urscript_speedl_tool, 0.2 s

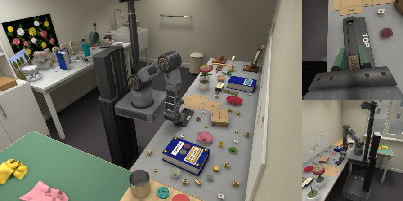R 157 830 1119, 38 58 72, 89 -2 -46, 32. Base. Camera 1677, -3 53 85, 100 5 0

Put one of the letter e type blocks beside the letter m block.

speedl(in_tool([0.000, 0.000, 0.000, 0.00, 0.00, 0.00]), a=5)
rq_move(147)
set_base([0.000, 0.000, 0.00])
